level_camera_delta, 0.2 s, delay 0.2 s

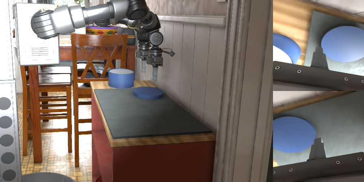R 103 324 1630, 0 100 0, 22 0 -98, 0. L 50 325 1880, 0 100 0, 22 0 -98, 0. Base. Camera 451, 1 23 97, 100 -2 0

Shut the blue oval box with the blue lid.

R501531501500500500501 L500531500 B500500500
